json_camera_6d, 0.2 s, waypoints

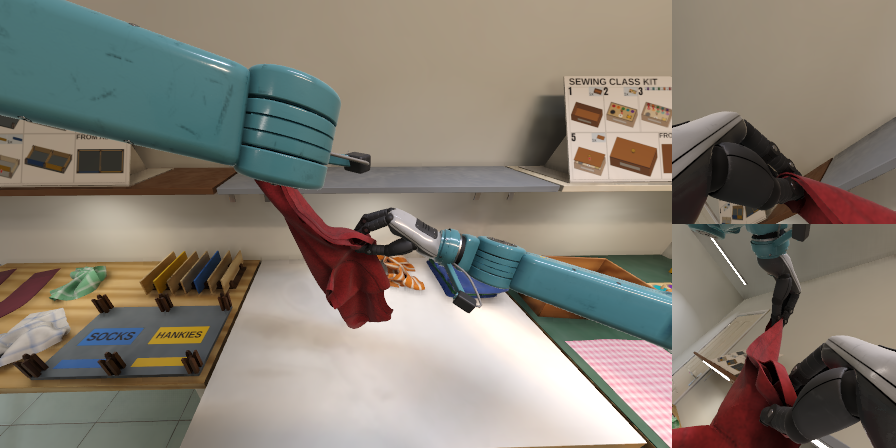R 45 34 426, -81 29 51, -46 -86 -24, 0, tips 20 38 124, 20 54 125, 5 52 124. L -119 -98 365, -32 33 89, 34 91 -22, 0, tips 16 -42 125, 22 -53 126, 4 -46 125. Base. Head 0 28. Camera 1368, 0 -89 -46
{"right": {"position": [0.045, 0.034, 0.426], "rotation": [-0.368, 0.428, -0.826, -0.460, -0.855, -0.238], "gripper": 0.000, "thumb": [0.020, 0.038, 0.124], "index": [0.020, 0.054, 0.125], "middle": [0.005, 0.052, 0.124]}, "left": {"position": [-0.119, -0.098, 0.365], "rotation": [0.885, -0.236, 0.402, 0.343, 0.914, -0.219], "gripper": 0.000, "thumb": [0.016, -0.042, 0.125], "index": [0.022, -0.053, 0.126], "middle": [0.004, -0.046, 0.125]}, "base": [0.000, 0.000, 0.000], "head": [-0.001, 0.480]}

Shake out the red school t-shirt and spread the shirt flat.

{"right": {"position": [0.058, 0.021, 0.415], "rotation": [-0.494, 0.396, -0.774, -0.452, -0.878, -0.161], "gripper": 0.000, "thumb": [0.019, 0.068, 0.110], "index": [0.020, 0.034, 0.115], "middle": [0.005, 0.044, 0.120]}, "left": {"position": [-0.122, -0.095, 0.362], "rotation": [0.912, -0.207, 0.355, 0.299, 0.927, -0.227], "gripper": 0.000, "thumb": [0.019, -0.074, 0.109], "index": [0.019, -0.030, 0.115], "middle": [0.005, -0.036, 0.119]}, "base": [0.000, 0.000, 0.000], "head": [-0.001, 0.481]}
